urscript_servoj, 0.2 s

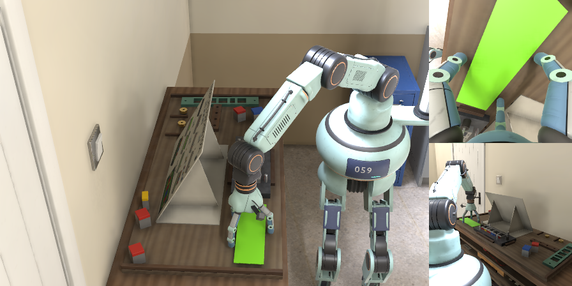R joints 40 50 66 6 58 48, 474 -413 39, 1 0 -100, -2 -100 0, 127, tips 0 -72 147, 62 36 147, -62 36 147. Torso joints 287. Base. Camera 1689 -372 1165, -82 -8 -56, -8 100 -3
servoj([0.7023, 0.8808, 1.1519, 0.0985, 1.0108, 0.8401])
rq_move(27)
set_thumb([0.000, -0.072, 0.147])
set_index([0.062, 0.036, 0.147])
set_middle([-0.062, 0.036, 0.147])
set_torso([0.287])
set_base([0.000, 0.000, 0.0000])

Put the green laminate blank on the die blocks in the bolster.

servoj([0.7013, 0.8922, 1.1502, 0.0993, 1.0001, 0.8400])
rq_move(26)
